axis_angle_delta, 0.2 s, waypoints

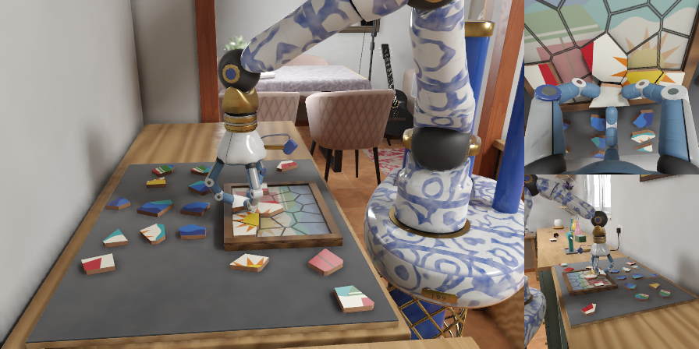R 258 -334 44, 0 1 -100, 98 -18 0, 33, tips 0 -26 132, 20 12 132, -21 12 133. Base. Camera 941 0 407, -85 -37 -37, -39 92 0

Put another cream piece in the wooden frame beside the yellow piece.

position: 0.0 0.0 0.0; rotation: -0.35 0.83 0.44 0.4; gripper: 1.9; thumb: 0.0 0.5 -0.3; index: -0.6 -0.4 -0.4; middle: 0.8 -0.5 -0.5
base: 0.0 0.0 0.0
